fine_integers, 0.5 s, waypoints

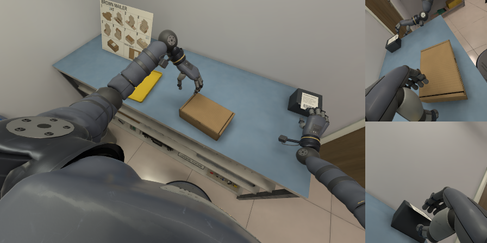R 696 -338 879, 85 -1 -52, 52 -1 85, 33, tips 15 23 124, 21 71 126, 4 71 125, -13 72 121, -27 74 109. L 543 212 945, -9 4 -99, -16 99 5, 60, tips 15 -9 124, 21 -84 125, 4 -84 125, -12 -85 122, -27 -87 109. Base. Head 26 60. Camera 110 29 1452, 45 22 -87, 44 -90 0
69561,-33779,87918,16174,15831,8892,3347,1467,2282,12446,2053,7110,12559,399,7148,12499,-1274,7215,12150,-2697,7377,10927,54274,21190,94545,2466,-30420,-719,5954,1467,-948,12421,2105,-8396,12549,388,-8406,12537,-1236,-8450,12151,-2711,-8708,10871,0,0,0,4549,10472

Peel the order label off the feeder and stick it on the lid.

70344,-35328,87891,15938,15650,9094,3388,1477,2251,12451,2051,7127,12562,401,7183,12499,-1277,7245,12151,-2701,7359,10927,54273,21143,94575,2413,-30398,-1244,5971,1472,-944,12422,2101,-8415,12549,393,-8415,12536,-1232,-8468,12152,-2710,-8642,10907,2,0,2,4548,10465
